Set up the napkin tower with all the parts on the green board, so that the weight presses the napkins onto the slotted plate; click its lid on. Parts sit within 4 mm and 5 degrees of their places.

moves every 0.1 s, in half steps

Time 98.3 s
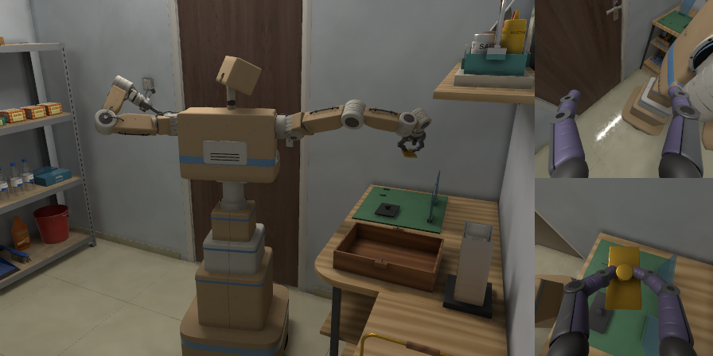C519 R657626702511571569599500484018t500483645i500518646e587580669 L376600769576560525536492407126t500575646i500426647e323593706

R499496504
hold
R497494501
hold
hold
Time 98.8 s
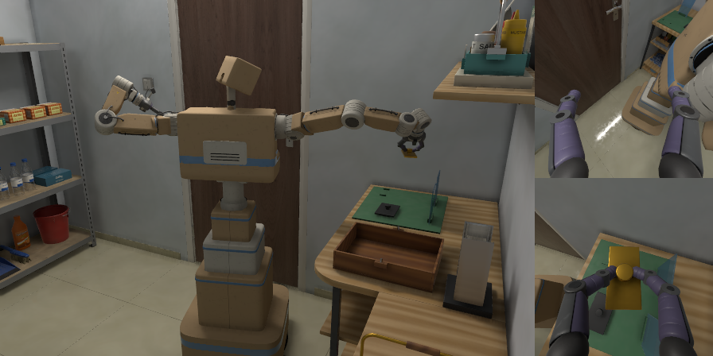C519 R657626702511571569599500484018t500483645i500518646e587580669 L376600769576560525536492407126t500575646i500426647e323593706

B498499499
B493497497
Rt500528486i500458474 B485494494
B476491490
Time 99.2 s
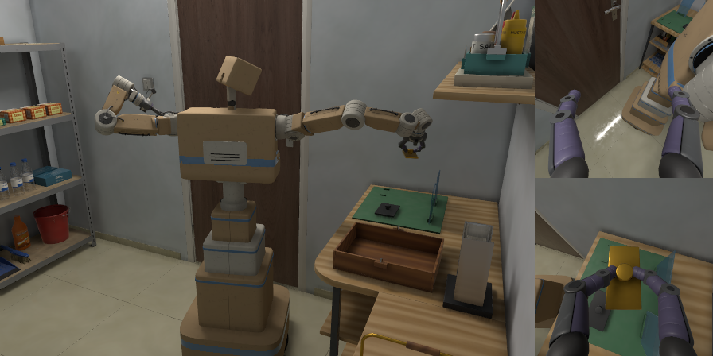C519 R658626698512571569599500483018t500483645i500518646e587580665 L377601767577560524535492407126t500575646i500426647e324593704

B468488486
B461485483
B453482481
B448480479
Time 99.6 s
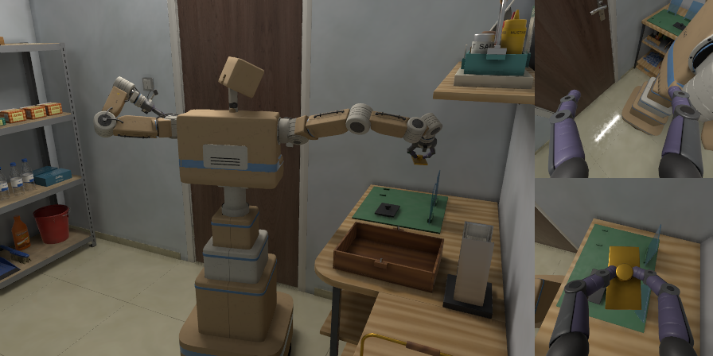C519 R660626672515571569598500478018t500483645i500518646e588580642 L383600754578560520531492405126t500575646i500426647e327593693

B444479476
B439478474
R496494499501498498500 B436477473
B434475472
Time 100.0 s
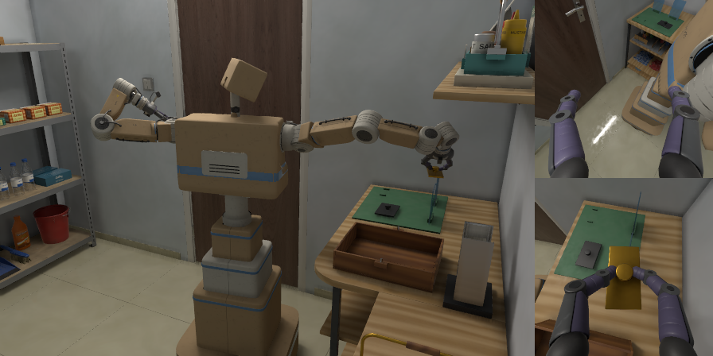C519 R661626631520571567596500471018t500483645i500518646e587580606 L391600733579560514523492403126t500575646i500426647e331593677

B433475471
B434475472
B436476473
B440478475
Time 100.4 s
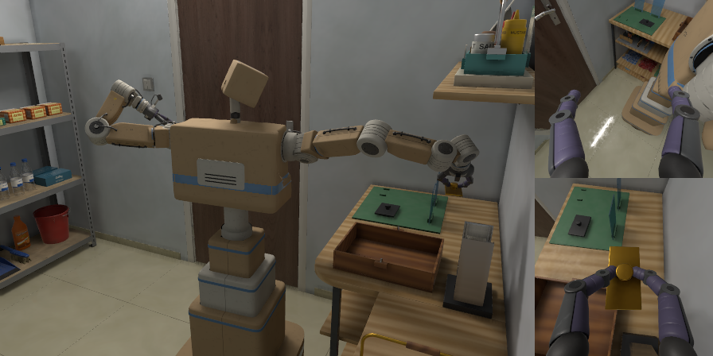C519 R659626584526571566593500464018t500483645i500518646e584580567 L398600708580560508515493401126t500575646i500426647e334593658

B442479475
B446480477
B454482481
B460484483
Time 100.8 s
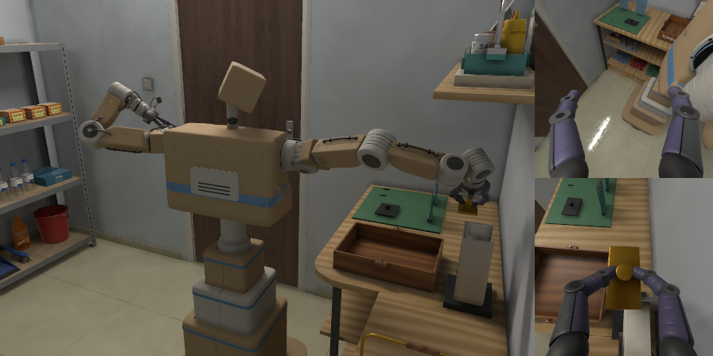C519 R654626547530571564591500458018t500483645i500518646e578580535 L402600688580560503509493401126t500575646i500426647e335593643

B467488486
B474491489
B483493493
B491496496
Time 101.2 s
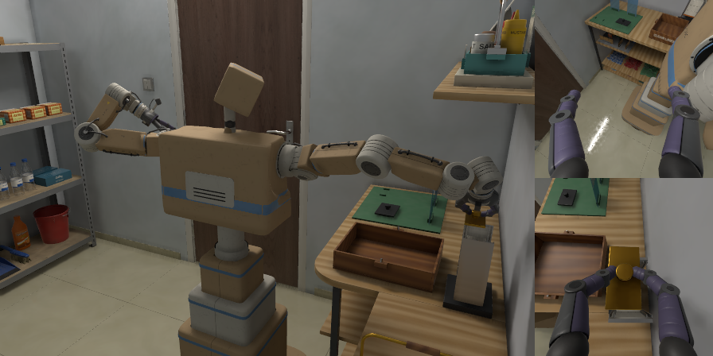C519 R651625528532571563589500455018t500483645i500518646e574580519 L404600679580560500505493400126t500575646i500426647e335593635

hold
hold
hold
hold
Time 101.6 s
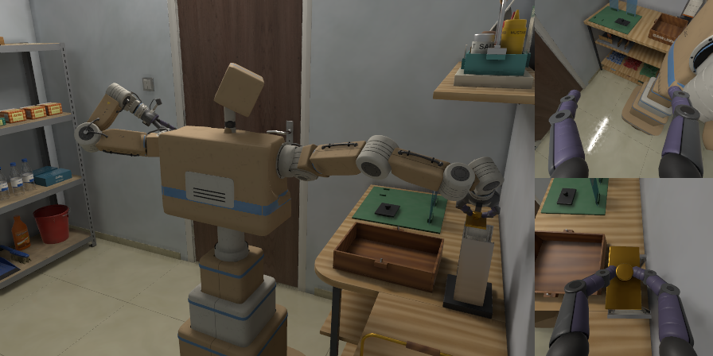C519 R651625528532571563589500455018t500483645i500518646e574580518 L404600679580560500505492400126t500575646i500426647e335593635

hold
hold
hold
R502502494
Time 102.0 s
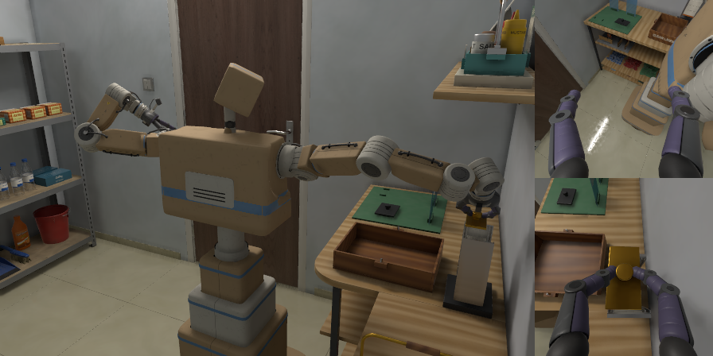C519 R651626528532571563589500455018t500483645i500518646e574580518 L404600678580560500505493400126t500575646i500426647e335593635

R507510486500498500500
R509520486
R504526492
R500524496
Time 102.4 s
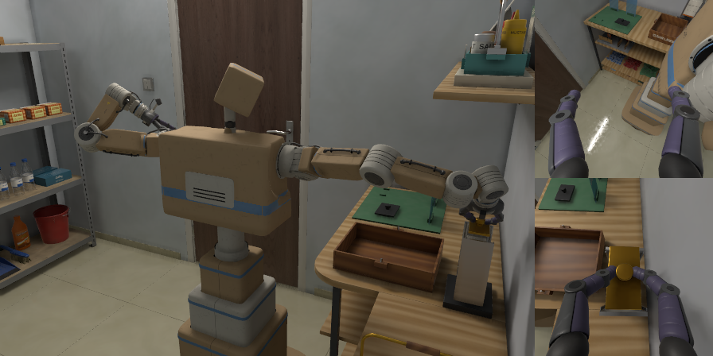C519 R653631525532571563590500456018t500483645i500518646e577586518 L404600678580560500505493400126t500575646i500426647e335593635

R498516500
R498514500
R498516500
R498516502
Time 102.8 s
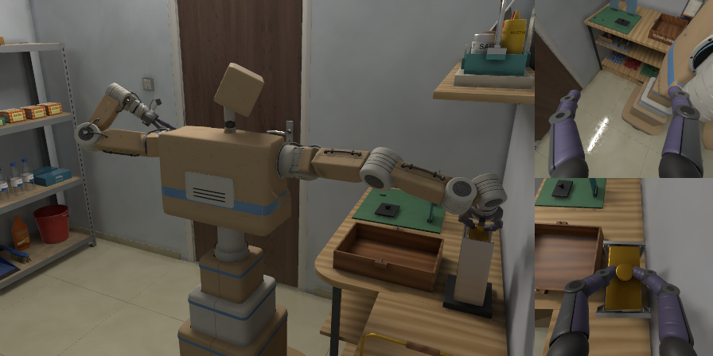C519 R653635525532571563590500455018t500483645i500518646e577588518 L404600678580560500505492400126t500575646i500426647e335593635

R498514502
R498514502
R498514502
R498514502
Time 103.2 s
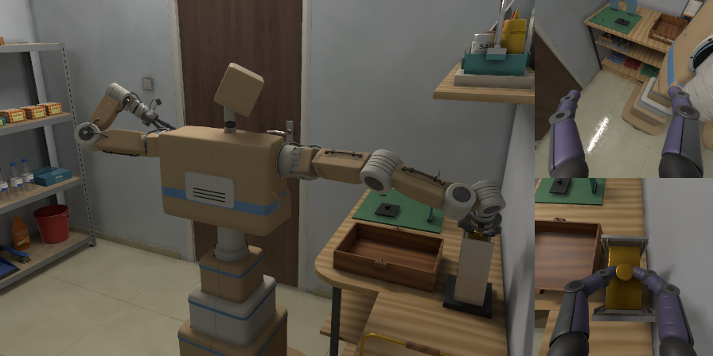C519 R653639525532571563590500455018t500483645i500518646e577590517 L404600678580560500505492400126t500575646i500426647e335593635

R498514500
R498512500
R498506500
R498500502
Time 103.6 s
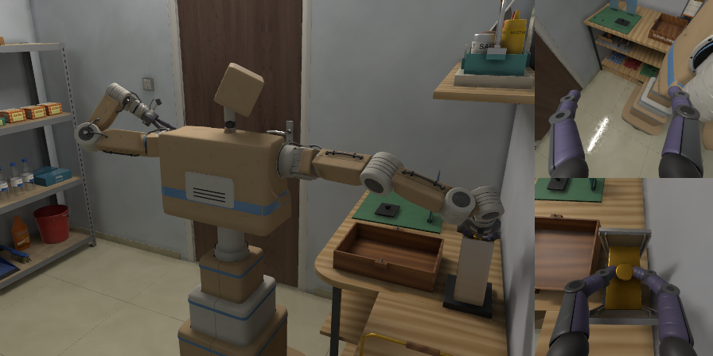C519 R653643525532571563590500455018t500483645i500518646e577591517 L404600678580560500505492400126t500575646i500426647e335593635

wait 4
R498496500
hold
R498494500
hold
hold
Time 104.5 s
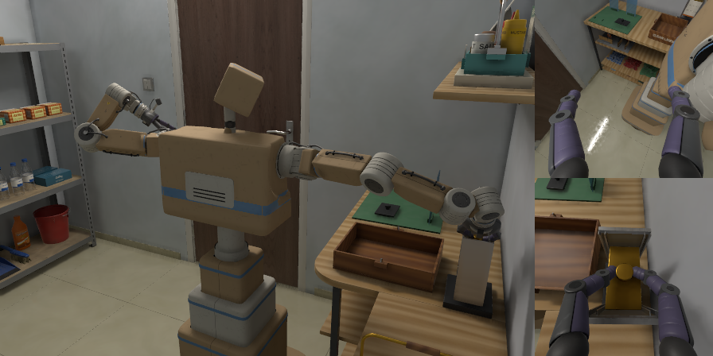C519 R653643525532571563589500455018t500483645i500518646e577591517 L404600678580560500505493400126t500575646i500426647e335593635

hold
R496496502t500514494i500476489
Rt500499500i500499500
Rt500498500i500502500
Rt500497500i500504500
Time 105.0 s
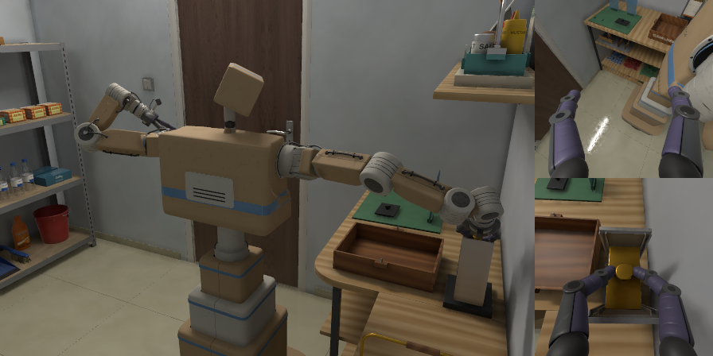C519 R652643524532571563589500455023t500481646i500520646e577591517 L404600678580560500505492400126t500575646i500426647e335593635

Rt500497500i500504500
hold
Rt500498500
Rt500498500
Rt500498500i500501500
R500496502t500498500
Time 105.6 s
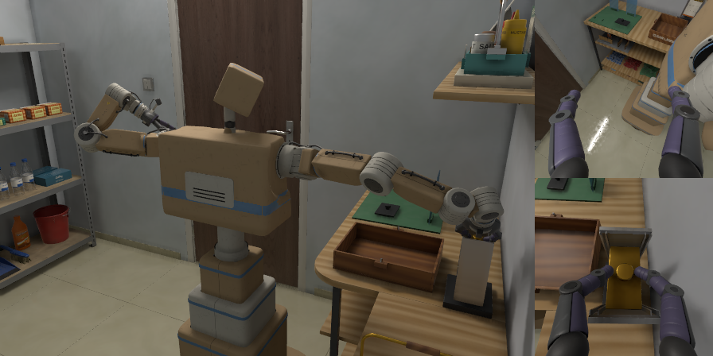C519 R652643525532571563589500455031t500476646i500524646e577591517 L404600678580560500505492400126t500575646i500426647e335593635

R500488502
R500478502
R498460500
R498440502
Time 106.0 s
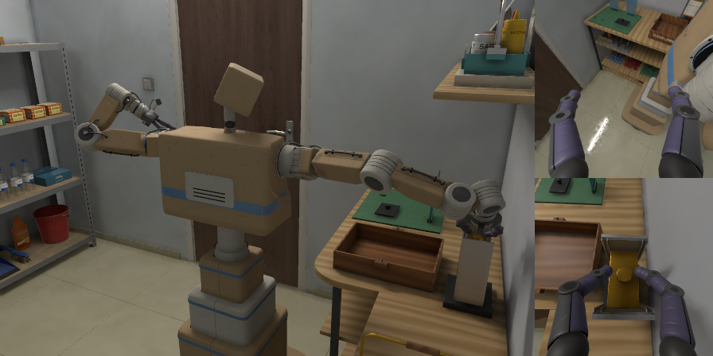C519 R652637524532571563589500455032t500475646i500524646e577590517 L404600678580560500505492400126t500575646i500426647e335593635

R501430520
R505436552
R510454583502500500500
R513480603504498498500
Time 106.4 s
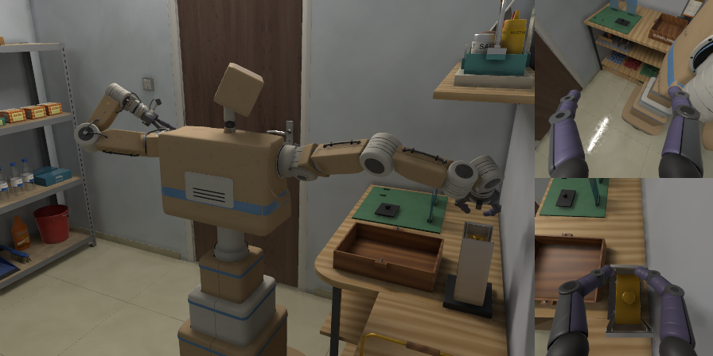C519 R654626536532571563589500455032t500475646i500524646e577579521 L404600678580560500505493400126t500575646i500426647e335593635

R515498611506498498500
R515504613
R515506613504500498500
R515506613504500496500e517456557
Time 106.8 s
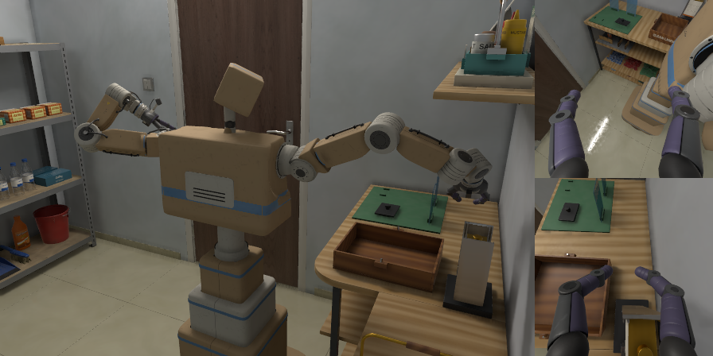C519 R658627560532569565590500456032t500475646i500524646e581567532 L404600678580560500505493400126t500575646i500426647e335593635

R515508611e517466553
R515506609504500498500e519476553
R515508611504500498500
R515510609504500498500
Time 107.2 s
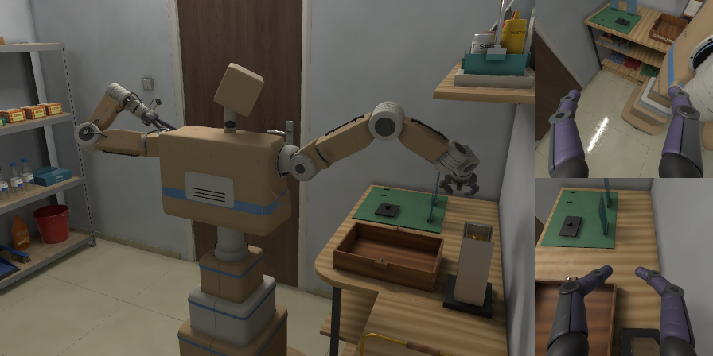C519 R661630584532568566590500456032t500475646i500524646e585561544 L404600679580560500505492400126t500575646i500426647e335593635

R515508611504500498500
R513508609504500498500
R515508609504500496500
R515508609
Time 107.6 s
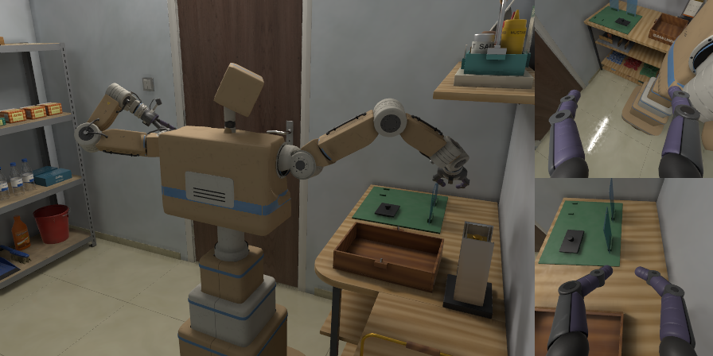C519 R665632608532566568590500457032t500475646i500524646e590561555 L404600679580560500505492400126t500575646i500426647e335593635

R517508609502500498500
R517508609502500498500
R515508607504500496500
R515506607504500496500
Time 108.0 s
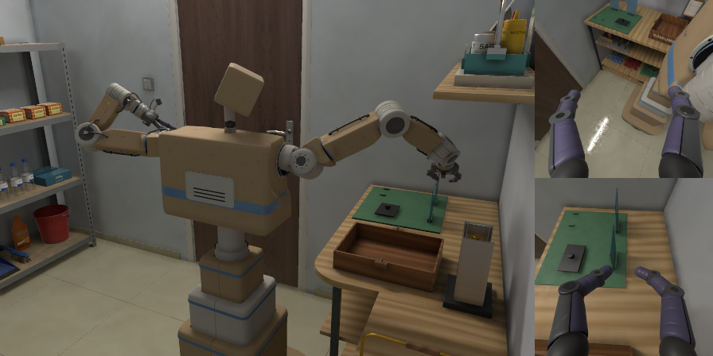C519 R668635631533564569590500457032t500475646i500524646e595564567 L404600679580560500505492400126t500575646i500426647e335593635

R515506609504500496500
R517506609
R515512601504500498500
R514520589
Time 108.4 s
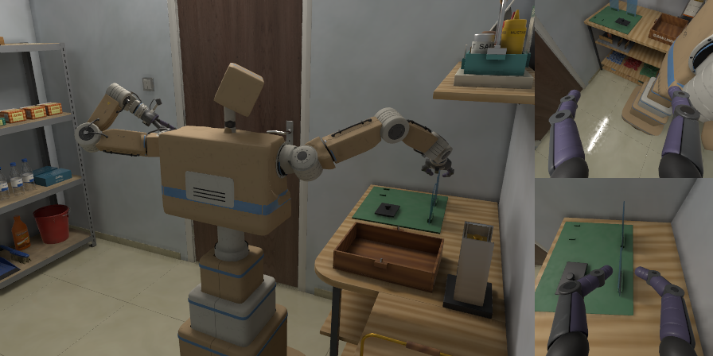C519 R671638654532563571591501458032t500475646i500524646e599572581 L404601679580560500505492400126t500575646i500426647e335593635

R511526561
R507528530
R502518508
R500506498502500498500
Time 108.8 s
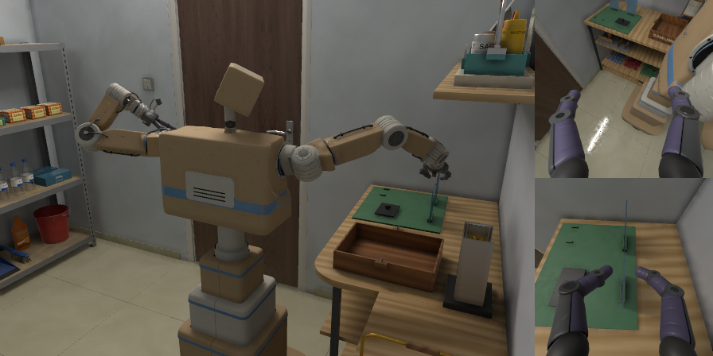C519 R672643660533562571591500458032t500475646i500524646e600580588 L404600679580560500505492400126t500575646i500426647e335593634

hold
hold
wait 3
R498496496
hold
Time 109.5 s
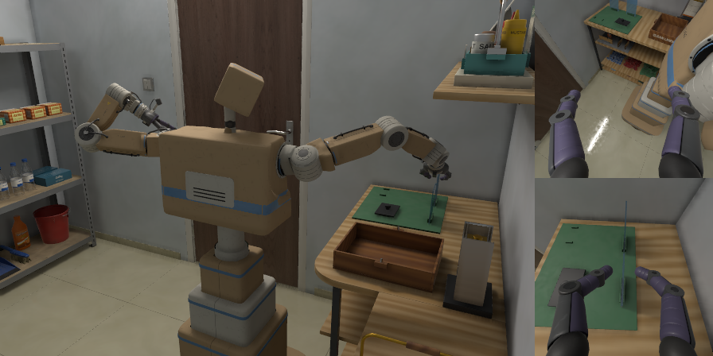C519 R673643660533562571591500458032t500475646i500524646e601580587 L404600679580560500505492400126t500575646i500426647e335593634

R498496496
hold
hold
R496506498t500504500i500496500
R494516498500502498500t500506498i500490497
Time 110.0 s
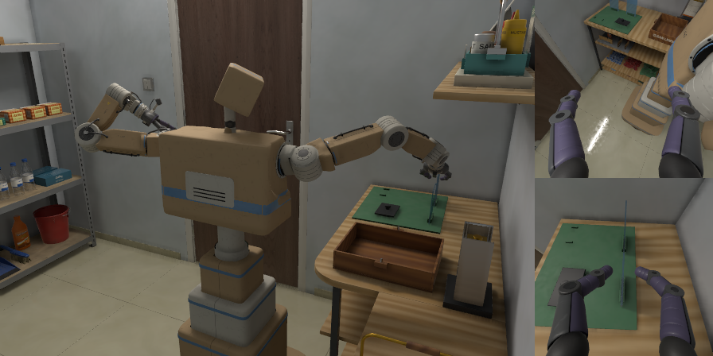C519 R673644660533562571591500458031t500476646i500524646e601580587 L404600679580560500505492400126t500575646i500426647e335593634

R494532498t500503500i500496500
R494540498t500508498i500487496
R496540498t500499502i500502502
R496532498t500506499i500491498
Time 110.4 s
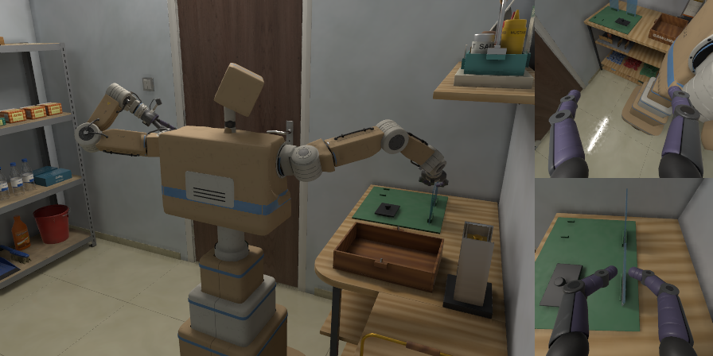C519 R672652660534562571590499457014t500483645i500514644e601584588 L404600679580560500505492400126t500575646i500426647e335593634

R498522498t500496501i500506502
R498514498
Rt500496501
hold
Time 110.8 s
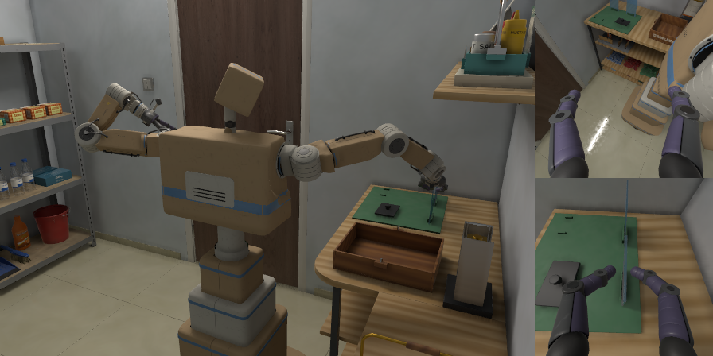C519 R672656660534562571590499457022t500480645i500518646e602586589 L404600679580560500505492400126t500575646i500426647e335593634

hold
Rt500504500i500496500
hold
Rt500504500
Rt500504500i500496500
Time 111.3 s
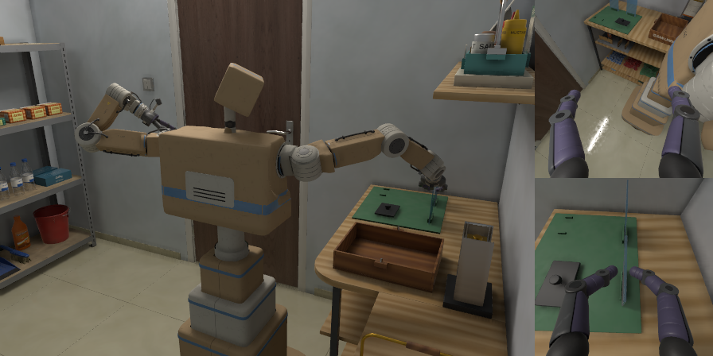C519 R672656660534562571590499457016t500483646i500516646e602586589 L404600679580560500505492400126t500575646i500426647e335593634

Rt500504500i500496500
Rt500504500i500496500
Rt500504500i500496500
Rt500504500i500496500
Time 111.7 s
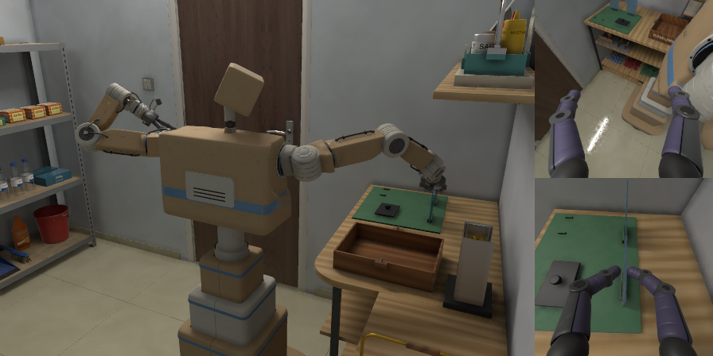C519 R672656660534562571590499457007t500488646i500512646e602586589 L404600679580560500505492400126t500575646i500426647e335593634

Rt500504500i500496500
Rt500504500i500496500
Rt500500501i500499500
Rt500508496i500486493
Rt500518490i500473484
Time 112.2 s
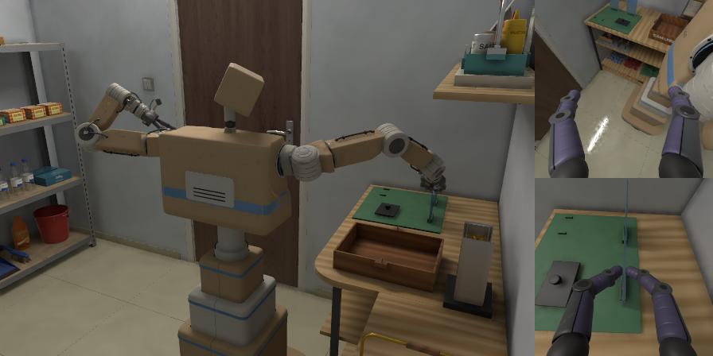C519 R672656660534562571590499457001t500491646i500508646e602586589 L404600679580560500505492400126t500575646i500426647e335593634

Rt500525484i500465476
hold
R498492498t500523486
R498484498
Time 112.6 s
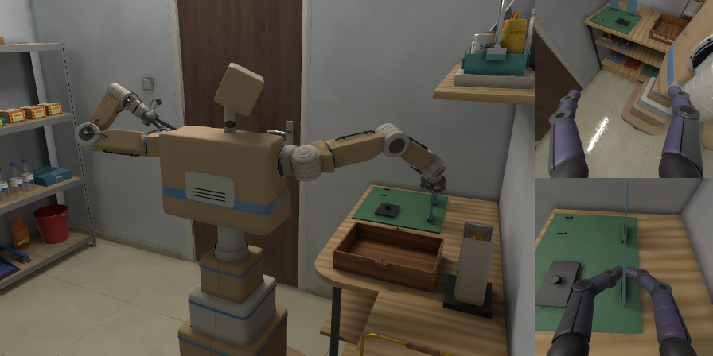C519 R672656660534562571590499457000t500493645i500507645e602586589 L404600679580560500505492400126t500575646i500426647e335593634

R498476500
R498466500
R498442498
R496422490
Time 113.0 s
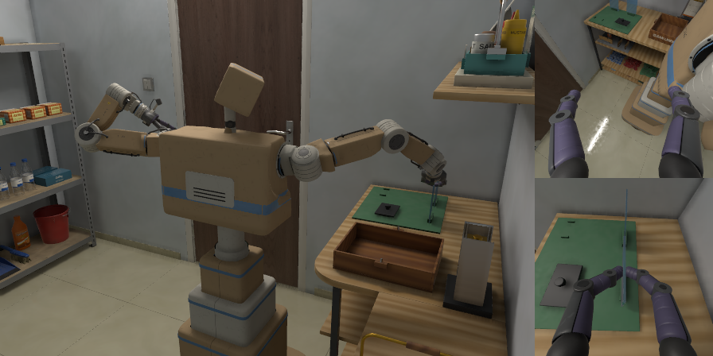C519 R672649660534562571590499457000t500493645i500507645e601581588 L404600679580560500505492400126t500575646i500426647e335593634

R492416466
R485420435
R480434411500502500500
R479444399
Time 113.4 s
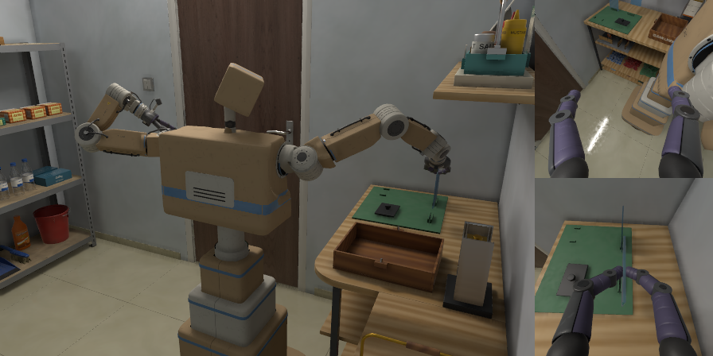C519 R669633648535561571590499456000t500493645i500507645e597567577 L404600679580560499505492400126t500575646i500426647e335593634

R479450395
R479450395500500500500e467456436
R479452399
R479452397
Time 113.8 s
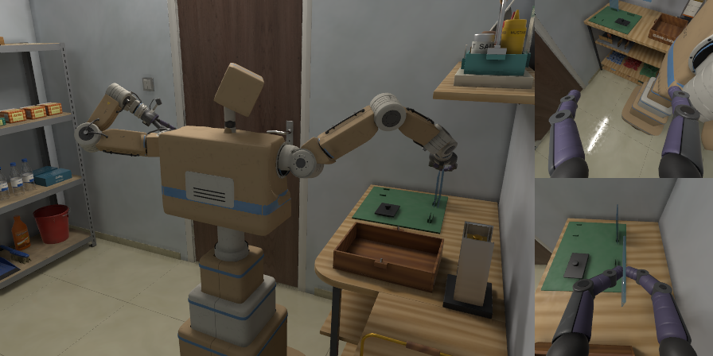C519 R665623626536561571590499456000t500493645i500507645e589557563 L404600679580560500505492400126t500575646i500426647e335593635

R479450395498500500500
R479450395
R479450397500502500500
R479450395
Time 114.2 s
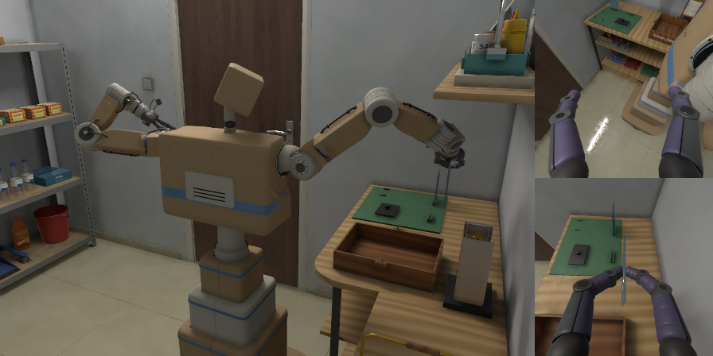C519 R661613604536561571589499455000t500493645i500507645e581552550 L404600679580560499505492400126t500575646i500426647e335593635

R479448395500500498500
R479448395
R481452395498500500500
R479454393
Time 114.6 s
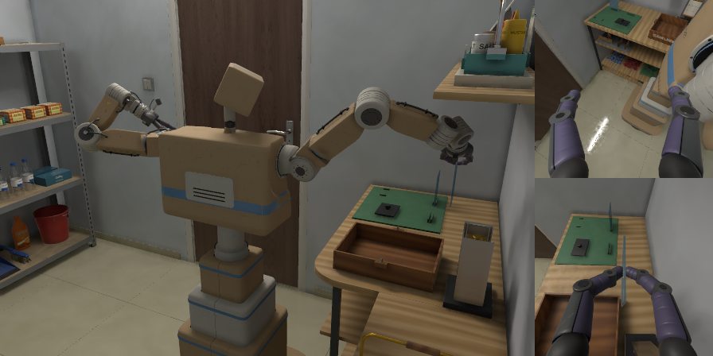C519 R657603582537560570589498454000t500493645i500507645e573552539 L404600679580560499505492400126t500575646i500426647e335593635

R479460393
R479468391500502498500
R479478389
R479488391
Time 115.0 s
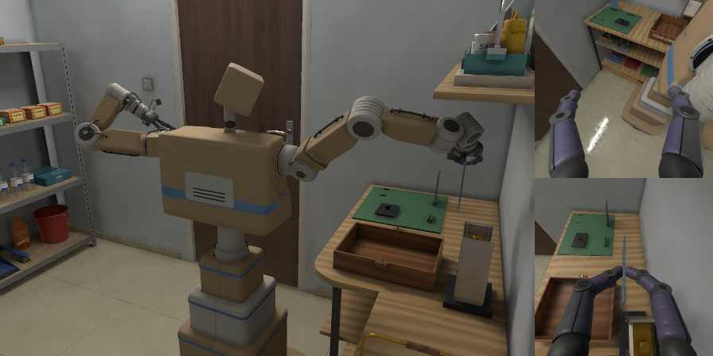C519 R653597559539560570588498453000t500493645i500507645e567557527 L404600678580560500505492400126t500575646i500426647e335593635

R479496395498500500500
R483502407
R487502433
R492500458
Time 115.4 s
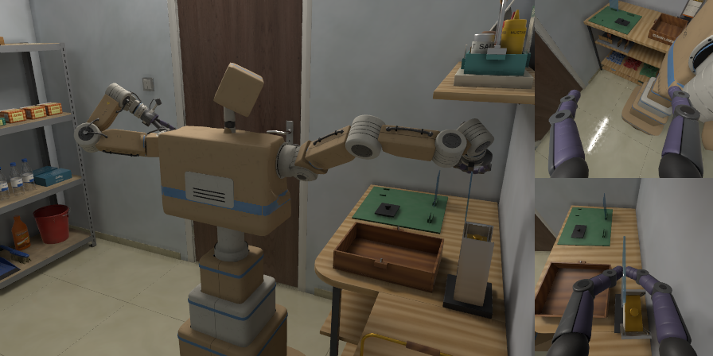C519 R649597540539560570588497454000t500493645i500507645e566567519 L404600678580560500505492400126t500575646i500426647e335593635

R497498482
R498496496
hold
hold
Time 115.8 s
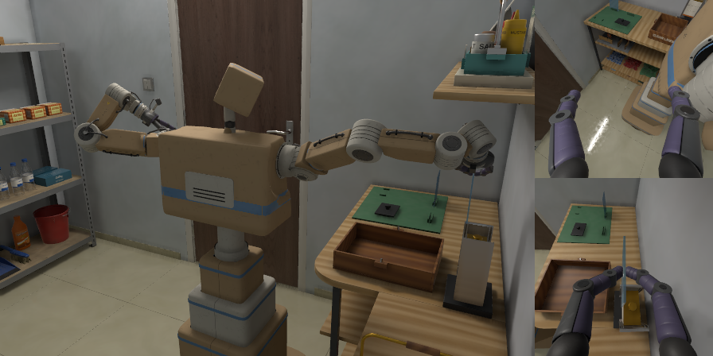C519 R649598537539560570589497454000t500493645i500507645e566569518 L404600678580560500505492400126t500575646i500426647e335593635

hold
hold
R500496504
hold
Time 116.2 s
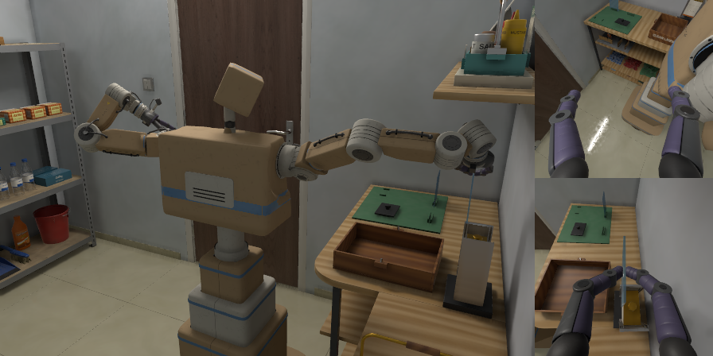C519 R649598537539560570588497454000t500493645i500507645e566569518 L404600678580560500505492400126t500575646i500426647e335593635

hold
hold
R494498490
R489498475
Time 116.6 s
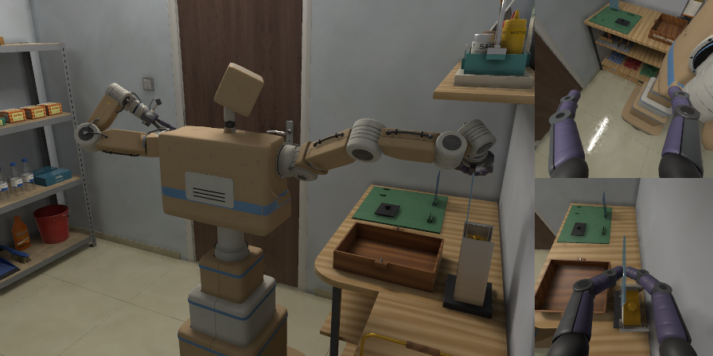C519 R648598537539560570588497453000t500493645i500507645e566569518 L404600678580560500505492400126t500575646i500426647e335593635

R480500455500500502500
R477502443502498504500
R482510457
R491516480
